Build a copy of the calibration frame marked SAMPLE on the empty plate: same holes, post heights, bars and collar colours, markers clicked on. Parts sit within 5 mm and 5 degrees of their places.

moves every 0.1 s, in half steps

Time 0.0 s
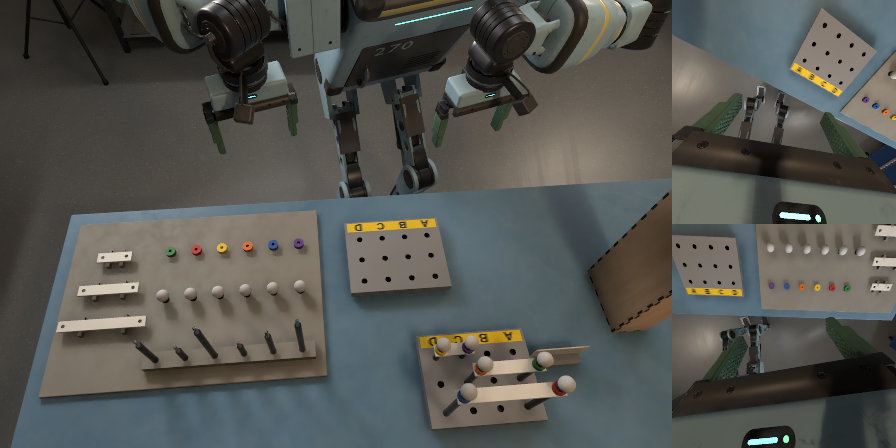C559 R470648383500600500407500464110e414606434 L561663400500600500407500464110e628623435

hold
R500492500 L500492500
R498478501e501474508 L500476500e497502497
R499462503497500499500e502454510 L500462500497500499500e492498497
R501458502e502444510 L500458500e494484501
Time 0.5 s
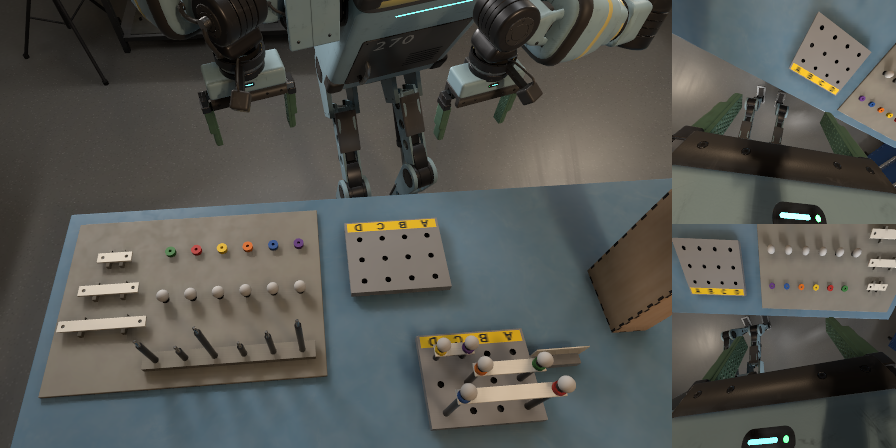C559 R470642383501600499407500464110e414601435 L561656400500600499407499464110e627623435

R500470500500500500500e504452505 L501470502500500500500e495484502
R499488498503500501500e504472498 L500488500503500501500e496500500
R501500497 L499502498e494510496
Le497506497
hold
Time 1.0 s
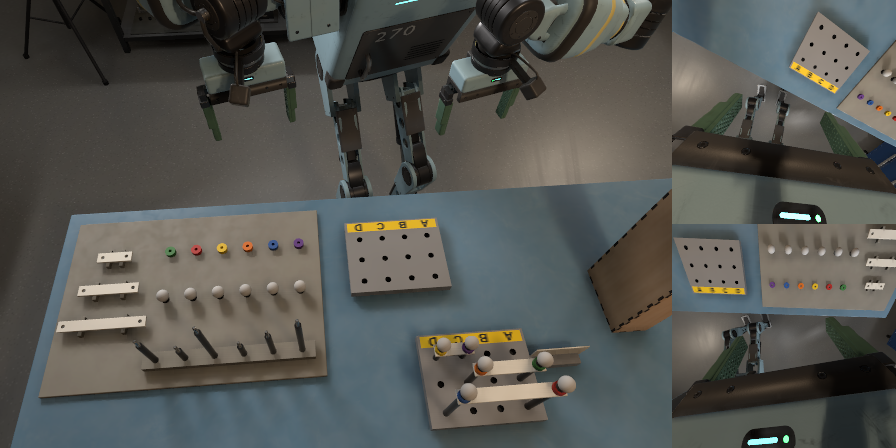C559 R470640382500600500407500464110e415595435 L561654400500600500407500464110e626622435

hold
hold
B500498501
B499493503
B498487505
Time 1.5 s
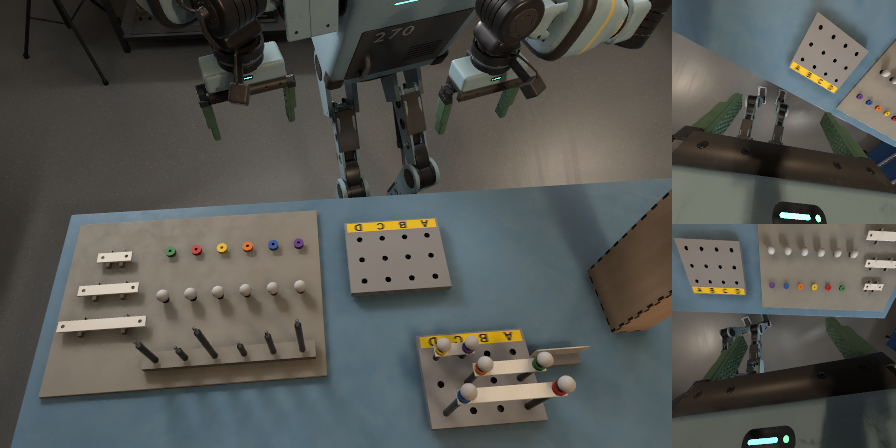C559 R470639382500600500407500464110e414595435 L560654400499600500407499463110e625622435

B498481507
B497475509
B497471512
B497468513
L500500500 B496465514
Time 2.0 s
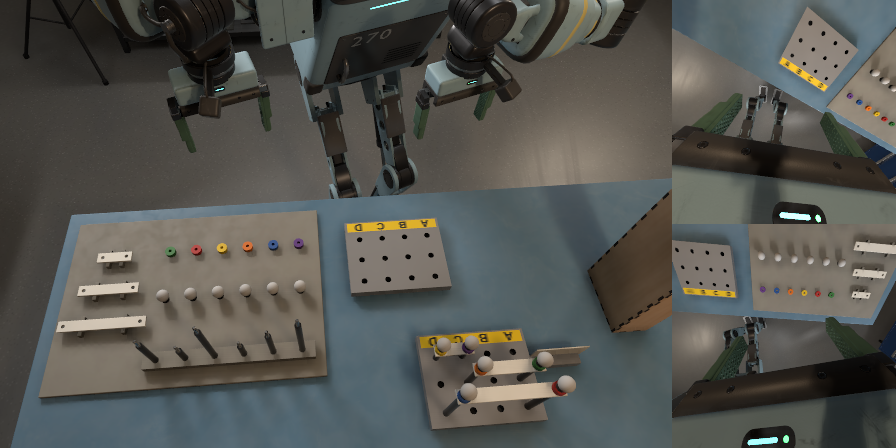C559 R460639375500600500408500460110e403595427 L550654397500600500409499460110e615622435

B496464514
B496465514
B496467513
B497469512
B497472511
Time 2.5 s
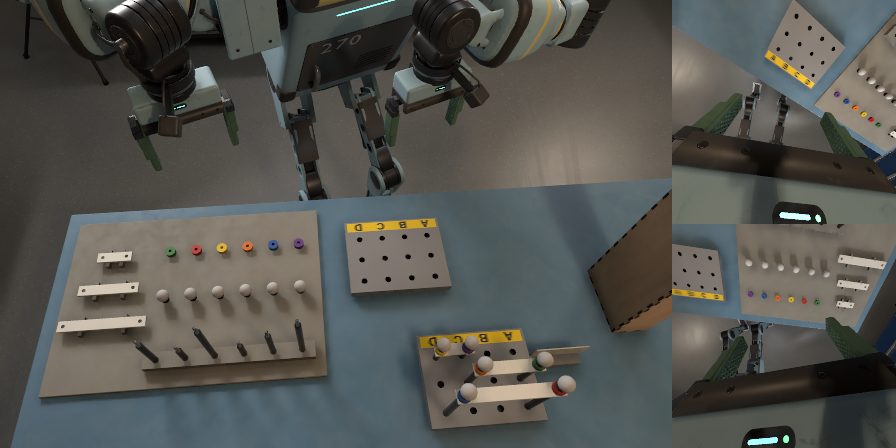C559 R449639367500600500410500456110e389595415 L537654393500600500411500455110e600622434

B498477509
B498483507
B499489504
B499495502
hold
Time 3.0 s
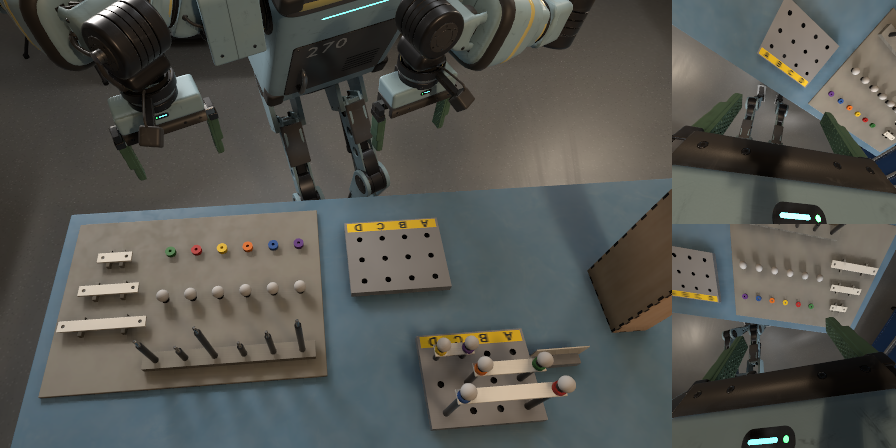C559 R445639364501600500411500454110e383595410 L533654391500600500412500453110e594622433

hold
hold
hold
hold
hold
R497500499
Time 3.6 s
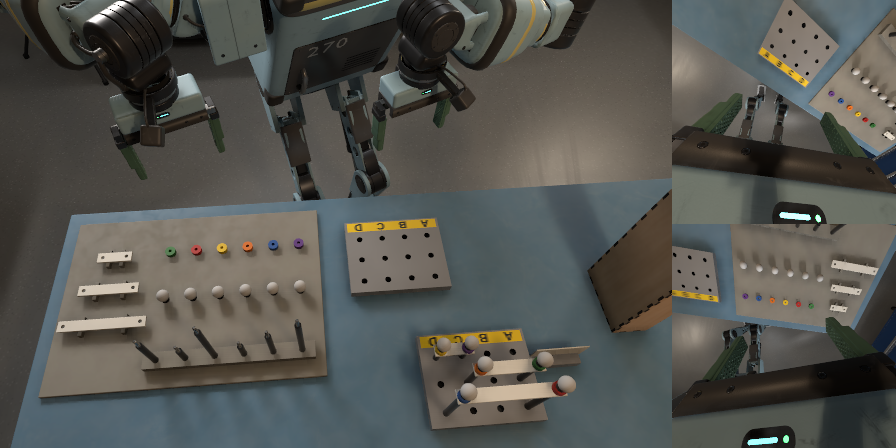C559 R445639364500600500411500454110e384595410 L533654391500600500411500453110e594622434

R495502498
R488506497499502498500
R482508495498504496500e488512507
R477510493500504496500e487512510
R474512492500504496500e485516511
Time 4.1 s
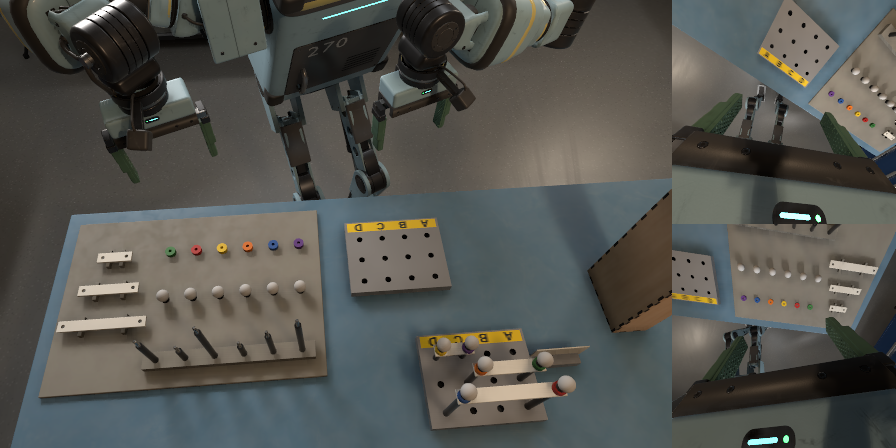C559 R441641363503600499410502456110e381598412 L533654391500600500411499453110e594622434

R472518491500506496500e483524510
R469522490500506496500e480528509
R469526490500504496500e480532509
R471530489500504496500e479538507
R474536490502504495500e480542504
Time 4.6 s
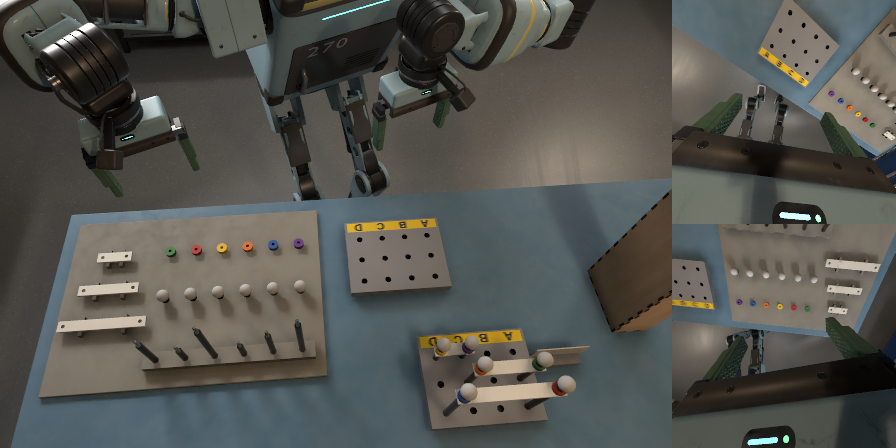C559 R433647360508600499409507460110e375606414 L533654391500600500411500453110e594622434

R475538489501502493500e482544504
R480544489501500493500e485548500
R486546489504498494500e489550494
R493548490504496494500e493548490
R501552488502494495500e495548489
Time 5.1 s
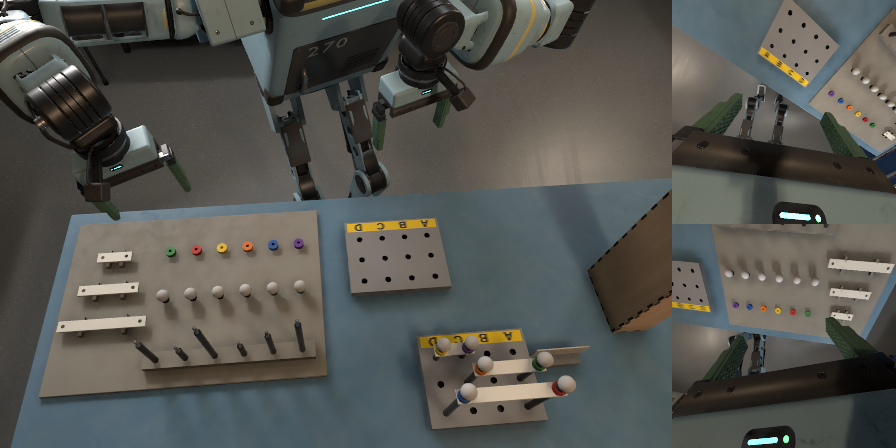C559 R428659357514599502409514460110e372619414 L533654391500600500411499453110e594622434

R509550490502492495500e501550482
R515550489503490497500e504548479
R522548486502486499500e509544472
R528546485500484500500e511536471
R532540488500484500500e518532470
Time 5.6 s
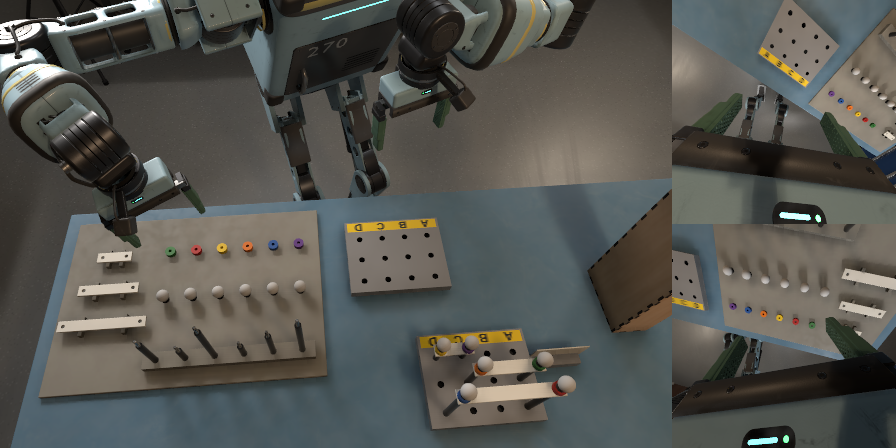C559 R432671354517598505414517452110e373631407 L533654391500600500412500453110e594622434

R535536489498484501500e519530468
R536532486497484503500e520528467
R536528486498482505500e524516465 Le503496501
R536524486496482506500e522508466
R536520486494482507500e523504468
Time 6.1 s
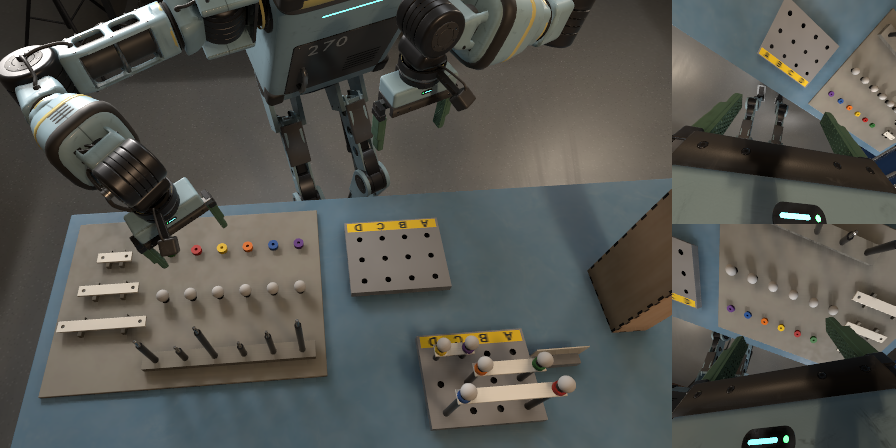C559 R442681350513599506423514438110e379637399 L533654391500600500411499453110e594622434

R531516486494482507500e524500470
R525510487495484509500e525496472
R522510490495486509500e524496474
R519506489494488507500e521492478
R517504490496488506500e515496485
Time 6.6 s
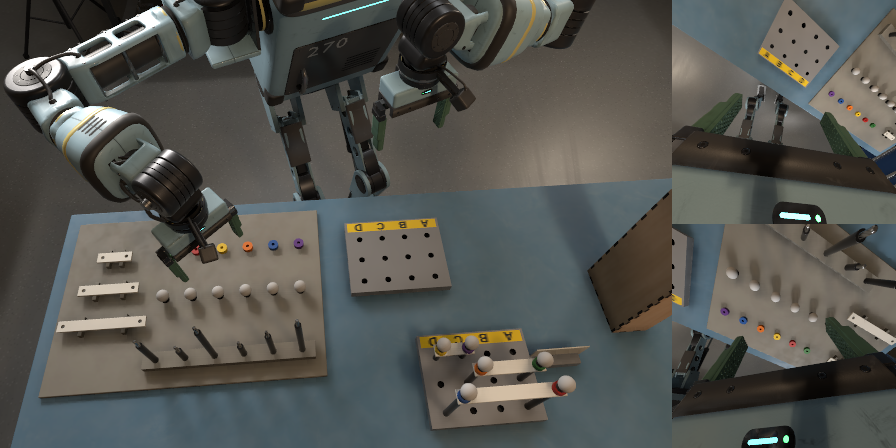C559 R448684347506600503431506428110e385636391 L533654391500600500411500453110e594622434

R514502492496490506500e515494485
R510502493496494506500e512492488
R508502494495496504500e508494492
R505500496497496503500
R501500497
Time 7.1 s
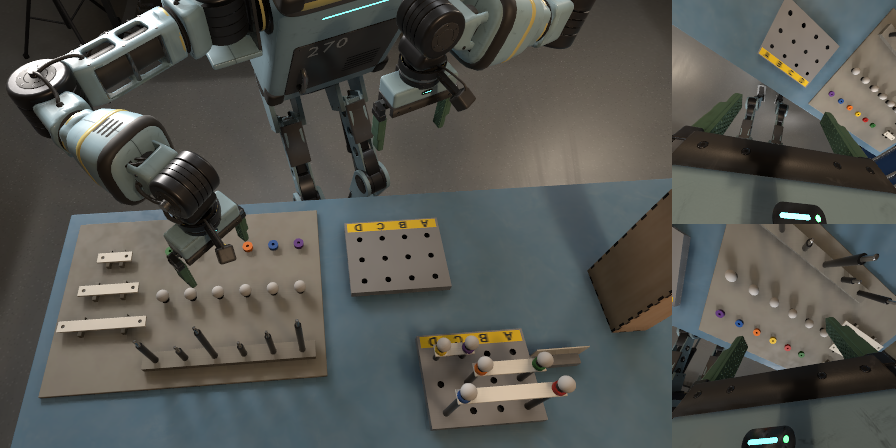C559 R451684345500600500436500423110e388634388 L533654391500600500411500453110e594622434

hold
hold
R506484484500500500460 L516506517e524486515
R514470463500500500460 L535512535e550470535
R523468438500500500460 L558518551e570474550
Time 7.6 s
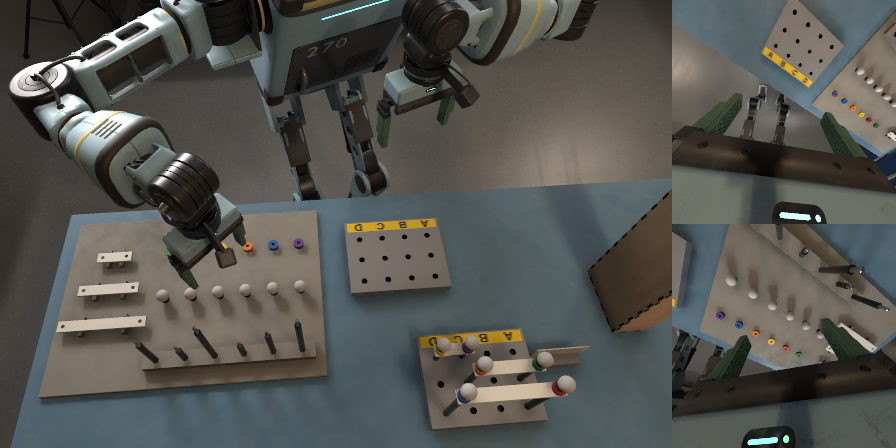C559 R452681341500600500437500423092e391634386 L536655395500600499411500454110e599619437

R528478420500500500460 L570524563e580500557
R532496409500500500460 L575526572e582520562
R531520412500500500469 L580528576e582524571
R522552431 L580526576
R514584457 L580530576
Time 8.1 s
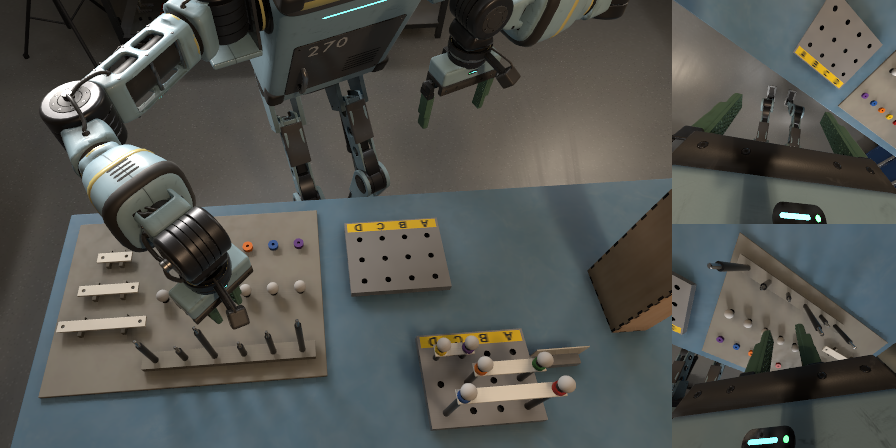C559 R460683319501600501437501423032e407634375 L557662414499600499412499453110e621622455

R507590477 L576526573
R503580488 L572524569
R500562496 L561522558
R502542499 L544516544e527508560
R500522500e500502500 L523508523
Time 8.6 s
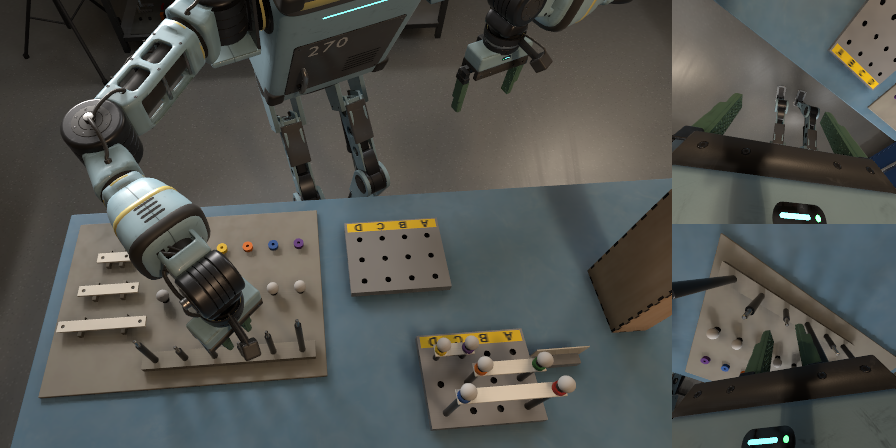C559 R461702316501600500436501423032e411641374 L574668430499600499411499454110e634628477

hold
R499500498 L500500500
R500502500500498500500
hold
hold
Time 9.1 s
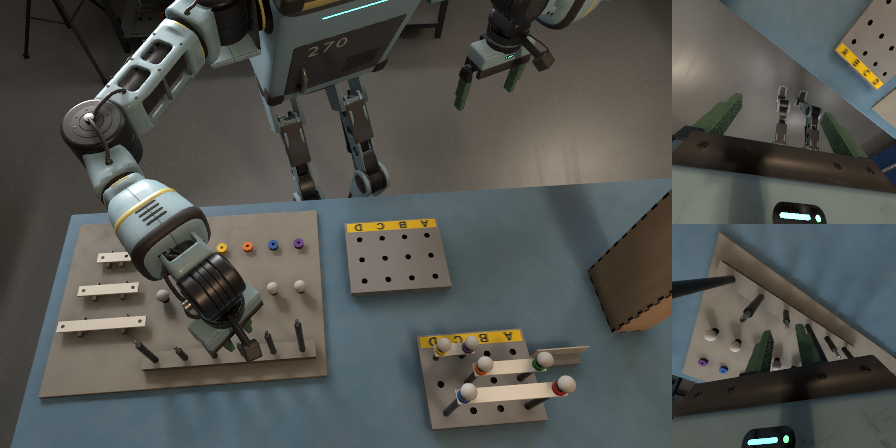C559 R461703316501600500437501422032e411641374 L575669431499600500411499454110e635628478

R497516497
R494534496
R495550498
R499556498
R500552500
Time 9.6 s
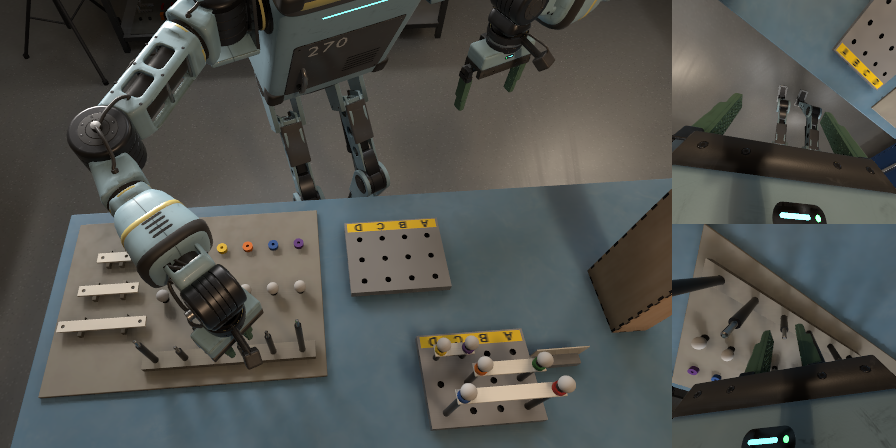C559 R460712315501600500437501422032e412645373 L575669431499600500411499453110e635628478

R500540500
R500526500
R500516500
hold
hold
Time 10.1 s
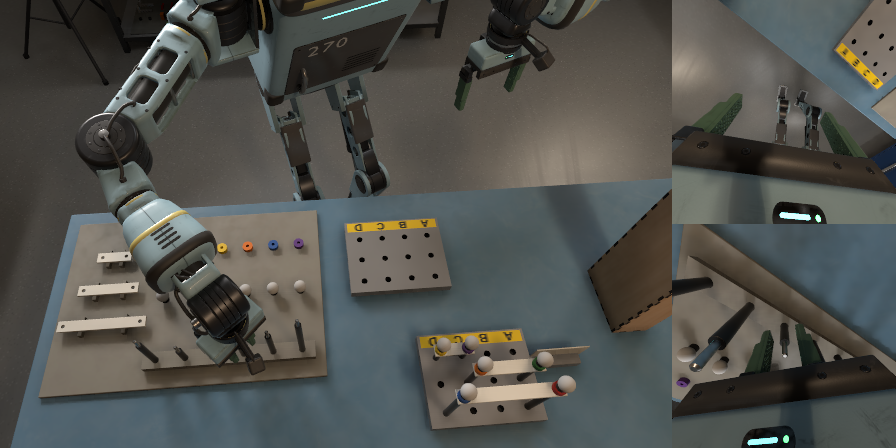C559 R460719315501600500437501423032e413647373 L575669431499600500411499453110e635628478

R500500500498500501468
hold
hold
hold
hold
hold
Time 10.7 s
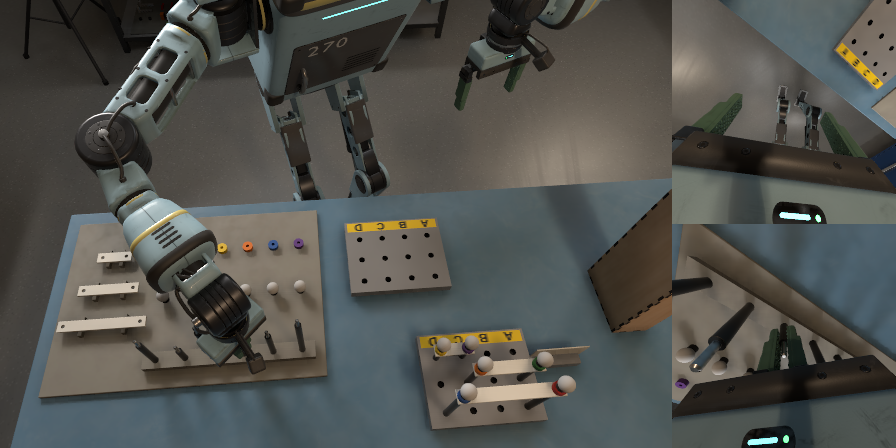C559 R460719315500600499437500422010e413647374 L575669431499600500411499453110e635628478

R500474500 L504502505
R500446500 L510504509
R500422500e487464501 L515504513
R504412505e491460500 L516506517
R526424524 L519506518
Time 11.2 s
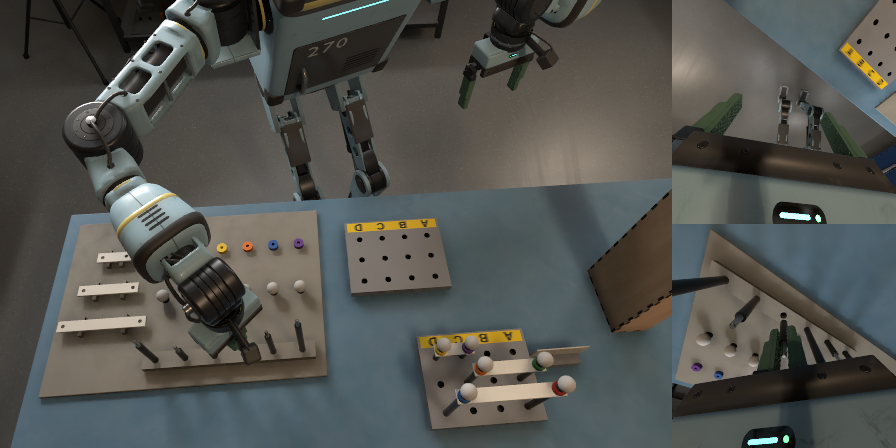C559 R460704316501600499437500422010e410641374 L578670434499600500411499453110e636629482

R551448545 L520506520
R567474562 L520508520
R572490569 L521508519
R575502572502502499500e518500492 L521508519
R575506570e524500489 L519506518
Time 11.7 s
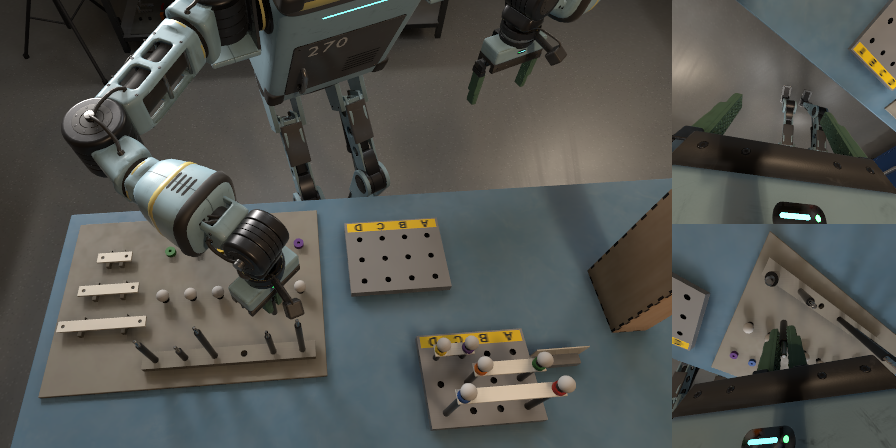C559 R477697331500600499436500423010e413639373 L583671439499600500411499454110e639630491

R575508572e532502488 L519506518
R575510570e538508488 L520506520
R575512570e540506487 L520508520
R573514571499500498500 L520508520
R575512572 L521506519
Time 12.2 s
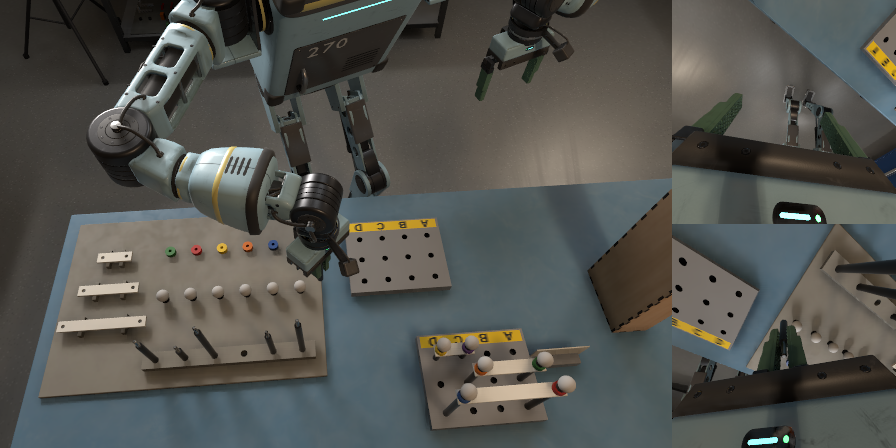C559 R496700348500600500436500423010e423641369 L588673443499600500411499454110e640632500

R575512572 L521506519
R575516570 L520508520
R575518570e571512493 L520508520
R573520571e575510496 L520506520
R571522567e572512499 L519506518
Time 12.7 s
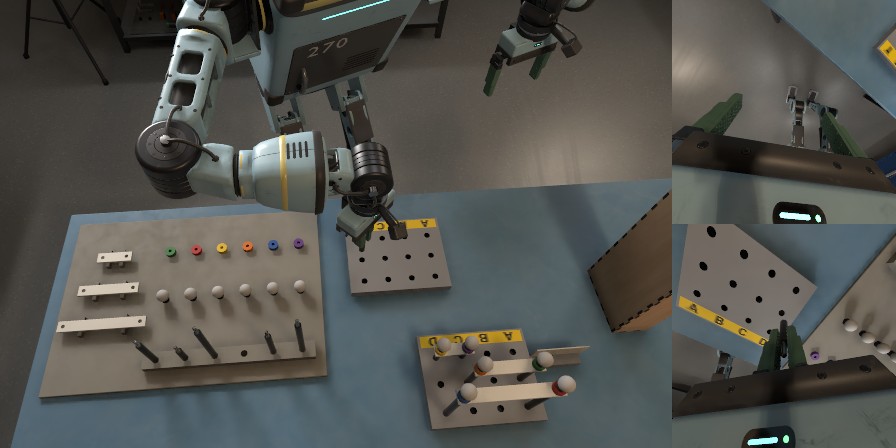C559 R516704367500600500436500423010e441644366 L593675448499600500411499454110e641633510

R563528559 L519508518
R552530549 L519506518
R532530534 L515504513
R519526518 L511504510
R508516508
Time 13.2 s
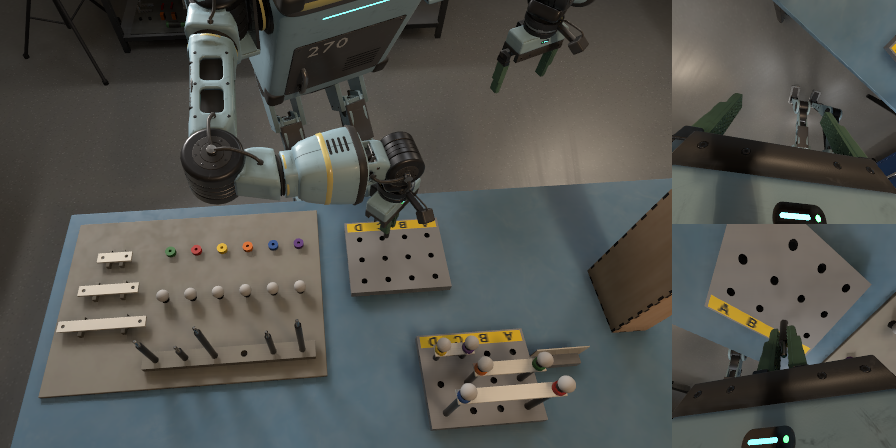C559 R530712380500600500436500423010e455649368 L598677453499600500411499454110e640634517

hold
R500500500
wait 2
R496502502
R492506501
R490506502
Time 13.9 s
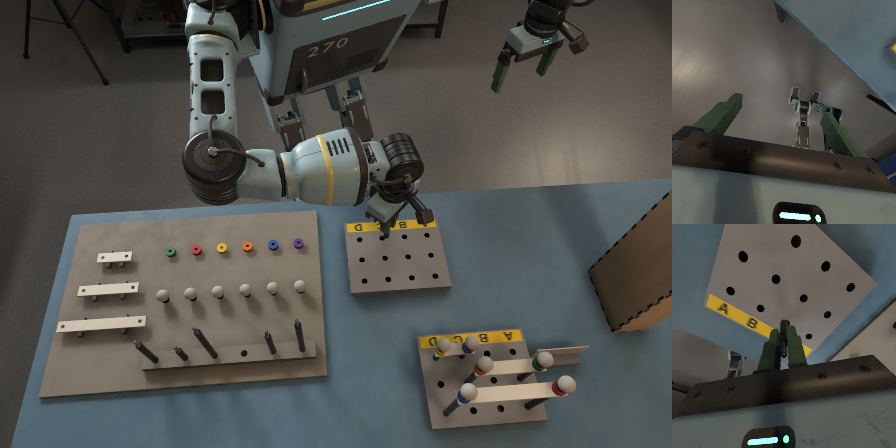C559 R529713381500600500436500423010e454650368 L599677453499600500411499454110e640634518

R490506502
R495508502
R496510502
R498512501
R500512500
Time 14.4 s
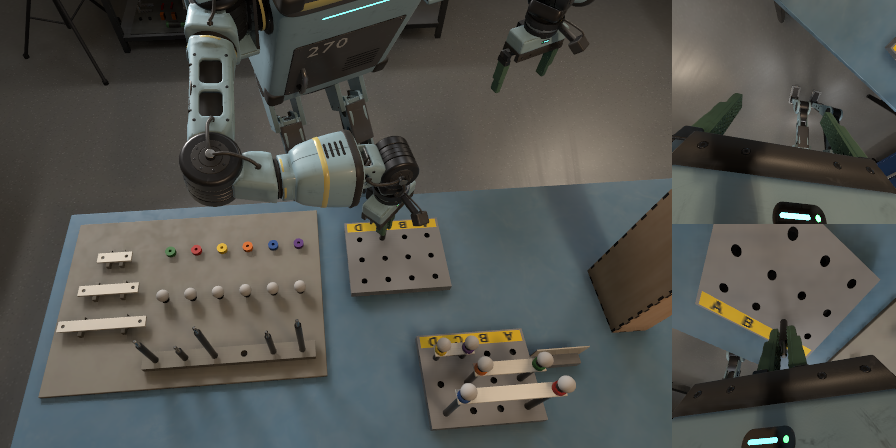C559 R528715381500600500436500423010e453651368 L599677453499600500411499454110e640634518

R500512500
R500512500
R502512499
R502510499
R500512500499498498500
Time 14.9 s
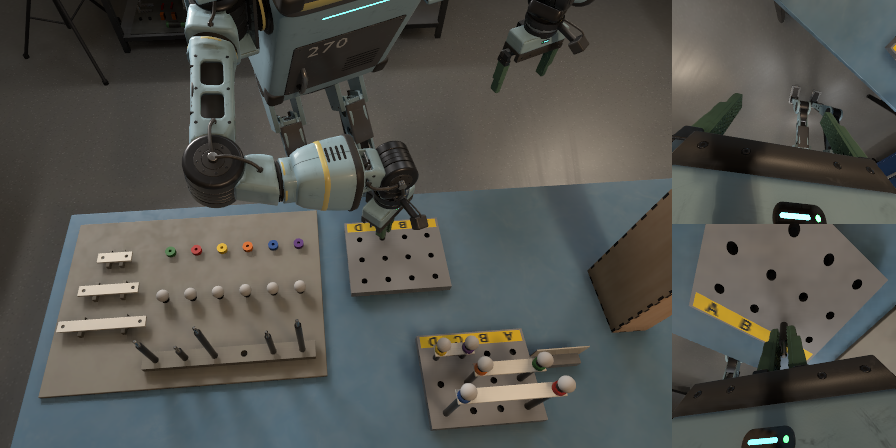C559 R528719381500600500436500423010e453653368 L599677453499600500411499454110e640634517

R500512500
R500508500
hold
hold
R500500500
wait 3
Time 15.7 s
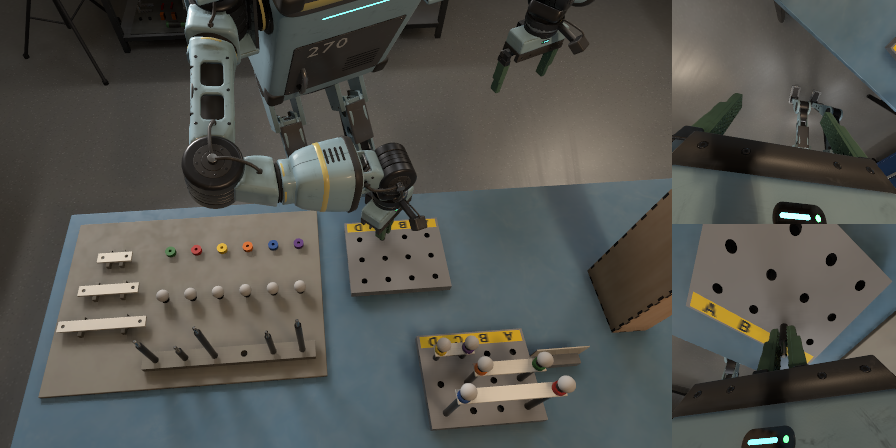C559 R528720381501600500437500423010e453654368 L599677453499600500411499454110e640634517

R500500500500500500512
hold
hold
hold
R500494500
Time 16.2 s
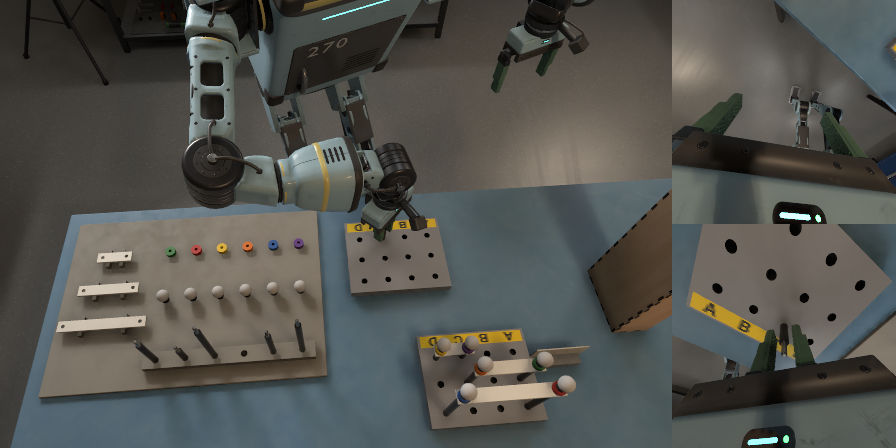C559 R528720381501600500437500423022e453654368 L599677453499600500411499454110e640634518

R502472499
R502446499
R500420500
R493408494500502500509
R464420472501502502500e461452491
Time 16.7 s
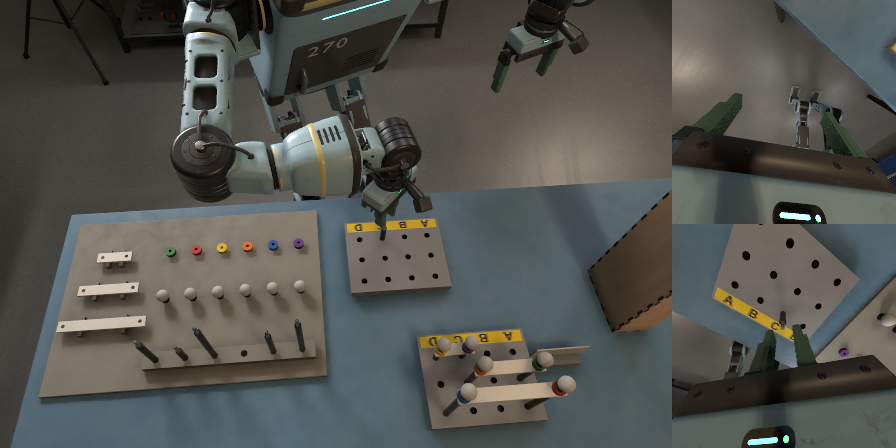C559 R527704381501600499437500423025e452646367 L599677453499600500411499454110e640634518

R432440449
R416454439
R413462436
R415466437
R414468435
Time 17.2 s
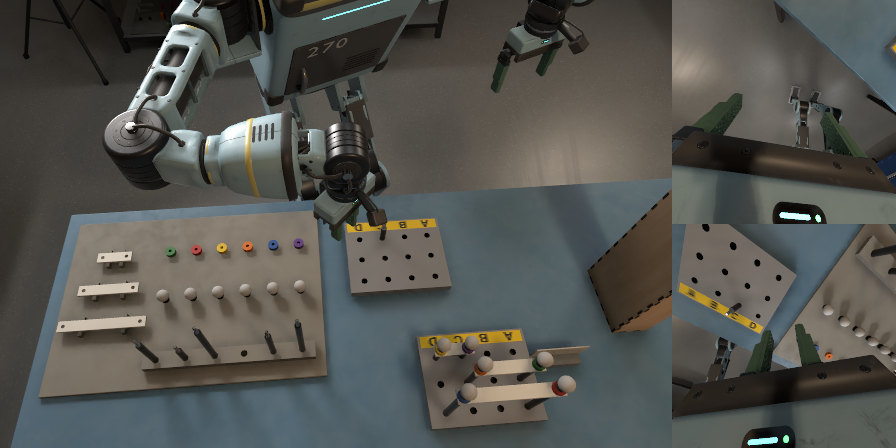C559 R504690364501600500436500423031e429639367 L599677453499600500411499454110e640634518

R413470436e421480520
R410472435e425480522
R410474435501500502500e430484524
R412476434
R414474433
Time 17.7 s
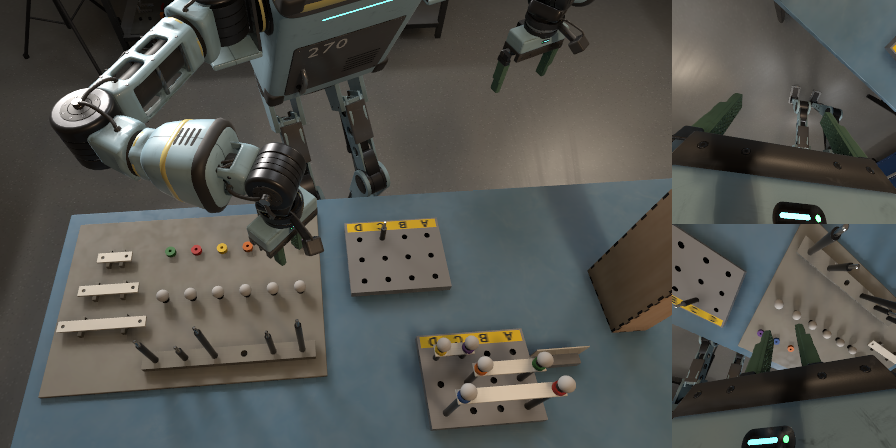C559 R480683347501600500437501423031e410635374 L599677453499600500411499454110e640634517

R412476434
R410478435
R409484433
R409492433501500502500e471492519
R409500433
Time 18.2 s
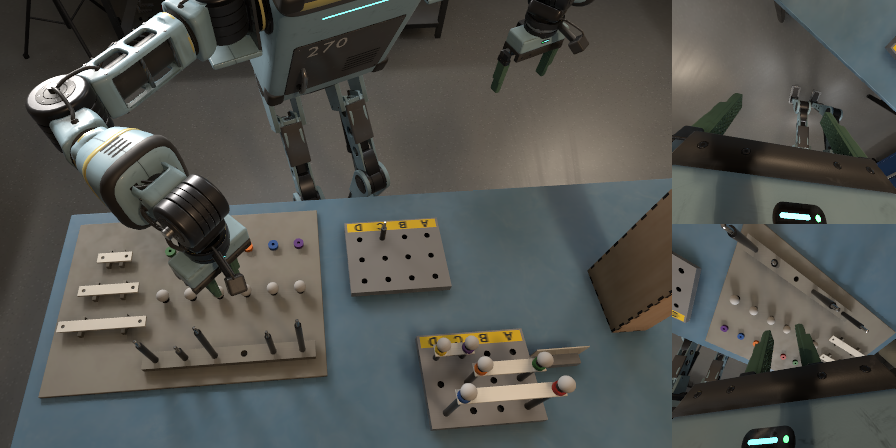C559 R455678329501600500437501423031e399634380 L599677453499600500411499454110e640634518

R412512434
R414532439
R423552444
R438572453
R460580469
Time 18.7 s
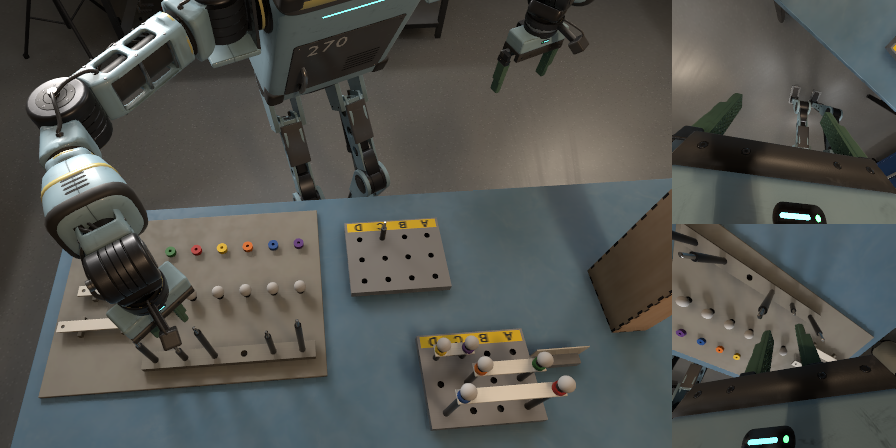C559 R435691314501600501436501423031e397637381 L599677453499600500411499454110e640633518

R477578484
R490562491e502512499
R497544497
R500520500
R503506501500500500500
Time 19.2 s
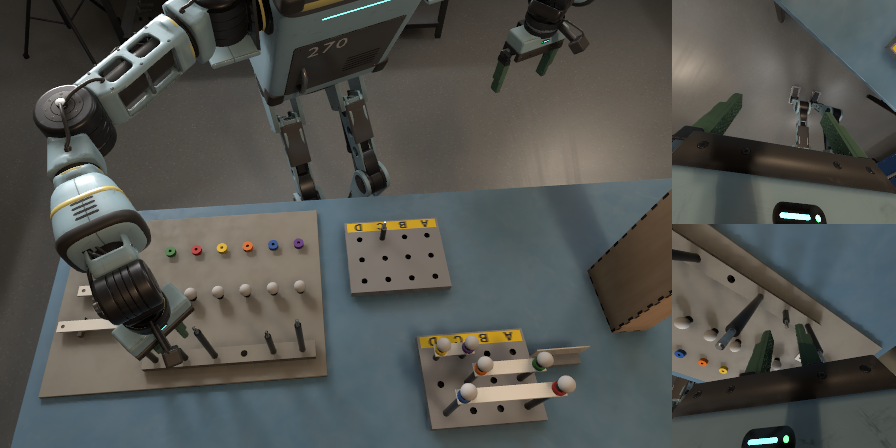C559 R433703313501600500436500423031e398640381 L599677453499600500411499454110e640634518

hold
R500500500
R499504498
R498518495
R498534495
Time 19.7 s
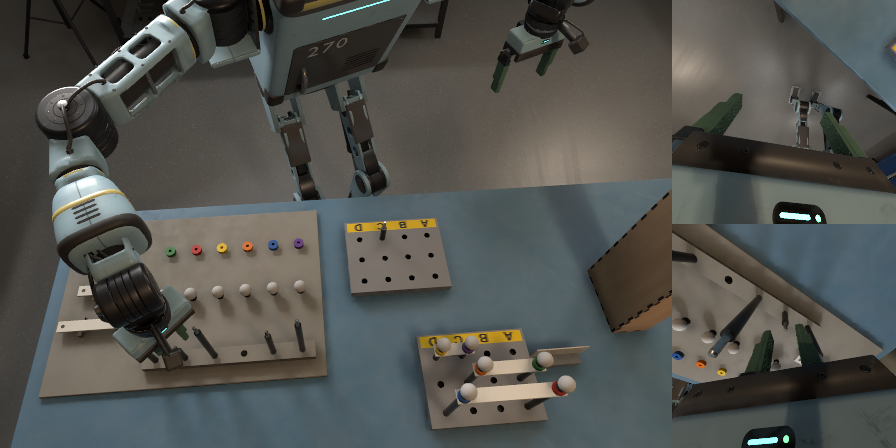C559 R433705312501600500436501423031e399641380 L599677453499600500411499454110e640634517

R498550496
R499558498
R500552500
R500540500
R500526500
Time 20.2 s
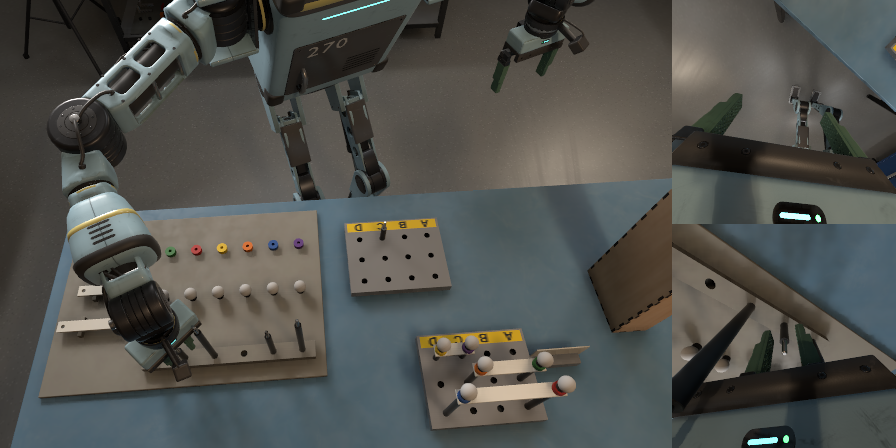C559 R433718312501600500436501423031e401646380 L599677453499600500411499454110e640634517

R500516500
hold
hold
R500498500500500500468
hold
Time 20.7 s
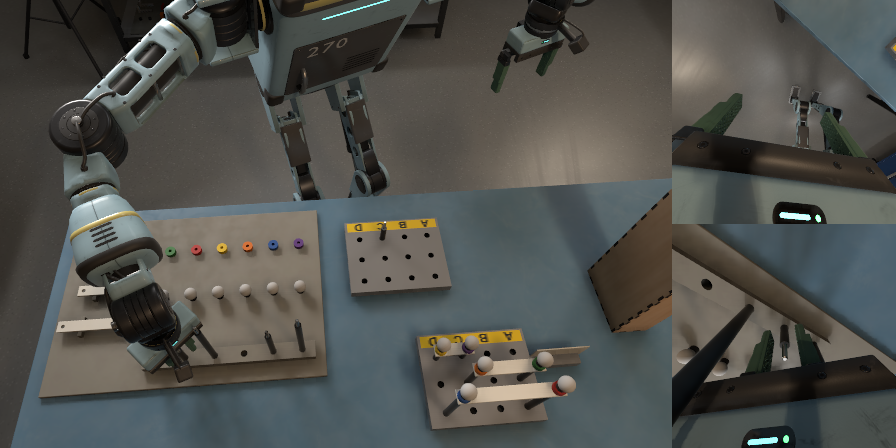C559 R433720312501600500436500423023e401647379 L599677453499600500411499454110e640634517

hold
hold
hold
hold
R500476500
R500446500
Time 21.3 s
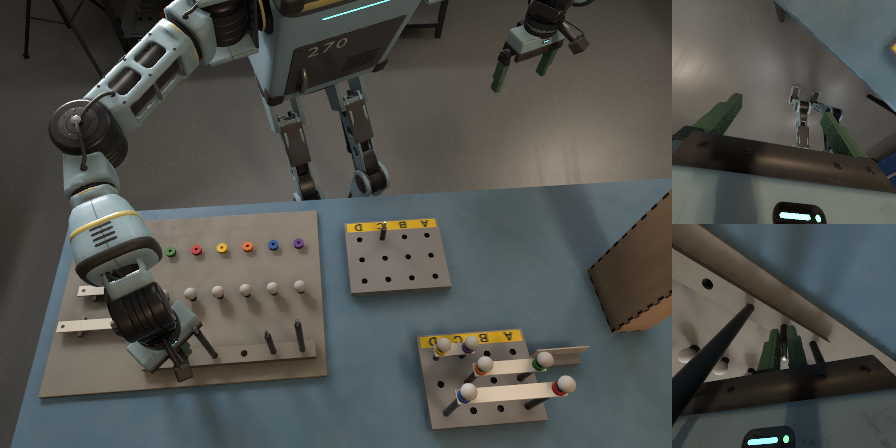C559 R432719312500600500436501423011e401646380 L599677453499600500411499454110e640634517

R500420500
R502406499e492464501
R506398504e491460504
R516398511
R534410527
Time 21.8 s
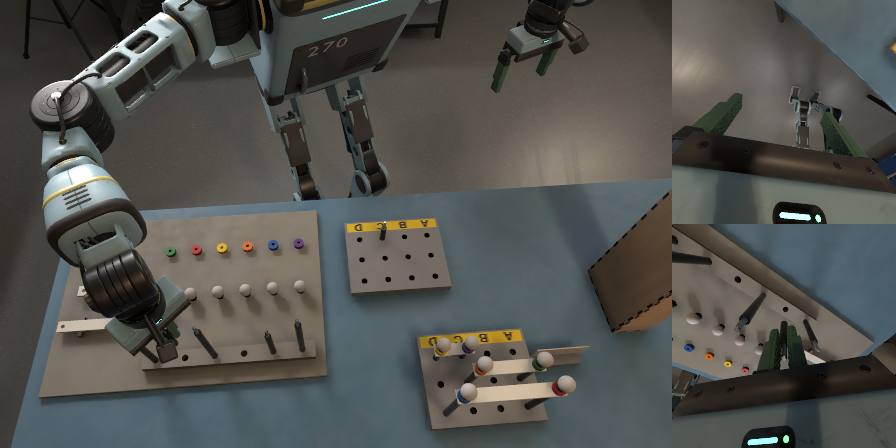C559 R434696313501600500437500423011e398637381 L599677453499600500411499454110e640634518

R552426543
R568452555
R578474562
R582494567
R584508566e510498493
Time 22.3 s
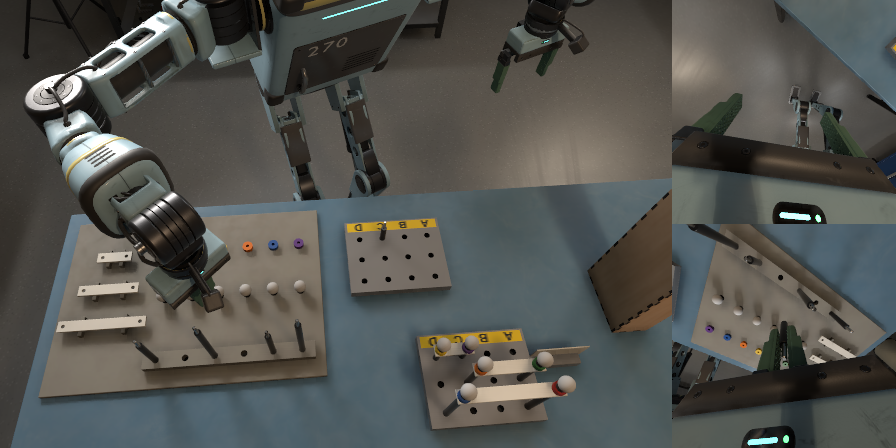C559 R452681328500600500437500423011e398635381 L599677453499600500411499454110e640634518

R582518567e519500487
R582524567499500498500e522504486
R582530567
R581532565
R578532564
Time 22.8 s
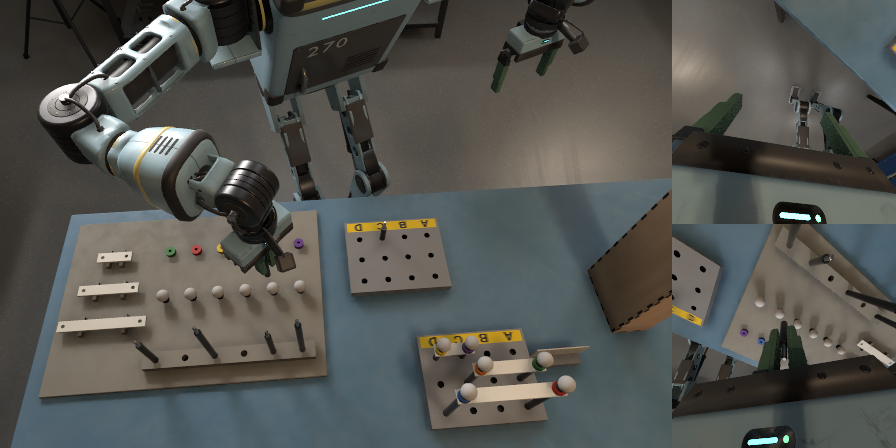C559 R472687343500600500437500423011e404637377 L599677453499600500411499454110e640634517

R578532564
R578534564e553514477
R578536564e558512477
R578536564e560514478
R578538562
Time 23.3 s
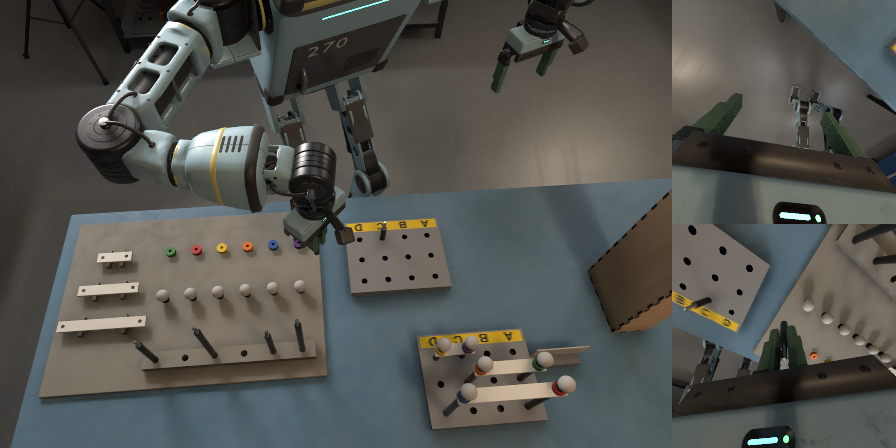C559 R496697362500600500436500423011e420641370 L599677453499600500411499454110e640634517

R575540561
R575542561501500497500
R565544554
R554542544
R534538529e541516499
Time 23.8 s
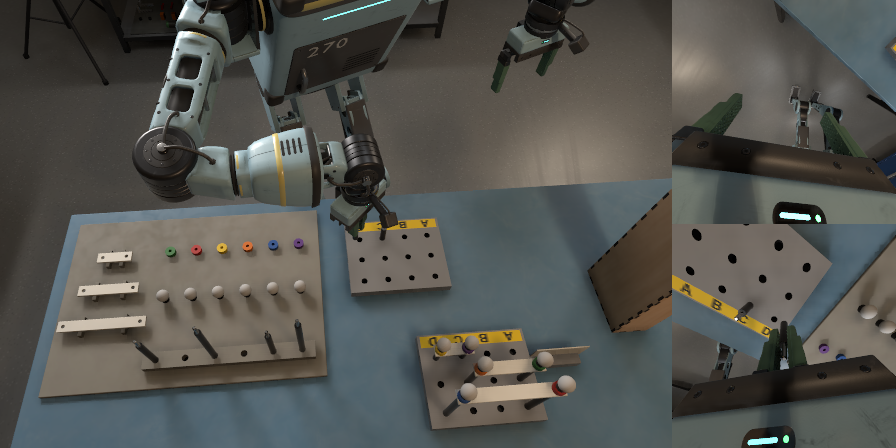C559 R514709377500600501436501423011e438649367 L599677453499600500411499454110e640634517

R521532517
R510518507
hold
hold
hold
R496502502
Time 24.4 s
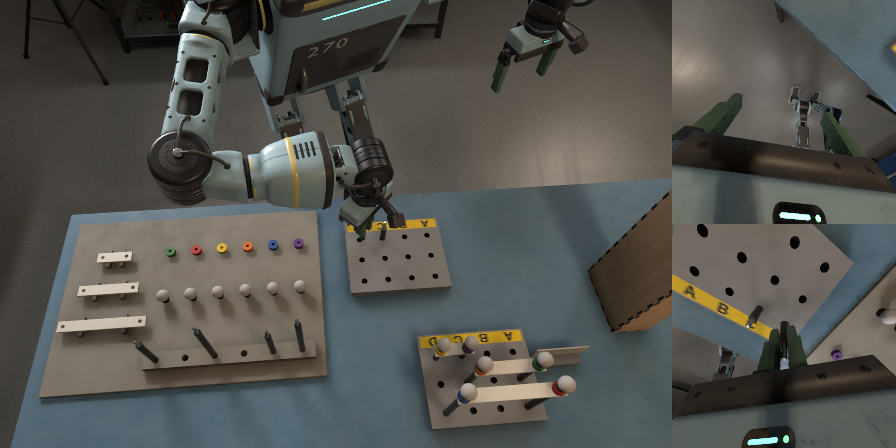C559 R517713379501600501436501423011e441650367 L599677453499600500411499454110e640634517

R493506503
R492508506
R495508504
R498510501
R500512500
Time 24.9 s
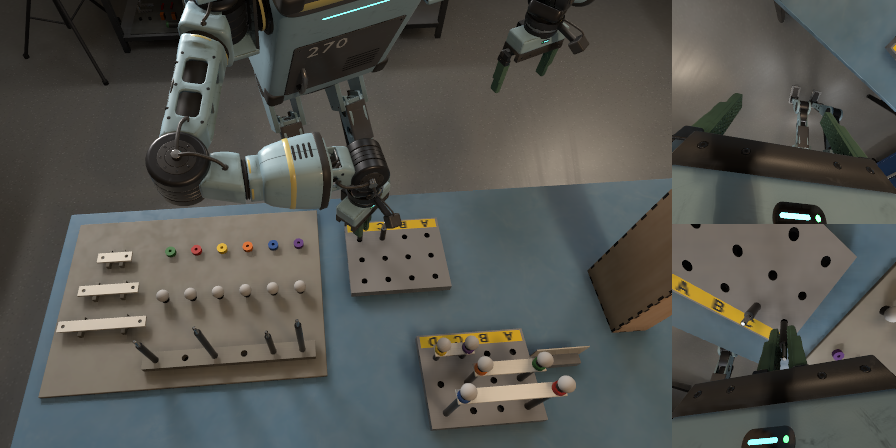C559 R516715380501600501436501423011e440651368 L599677453499600500411499454110e640634517

R500512500
R500512500
R500512500
R500512500
R500510500
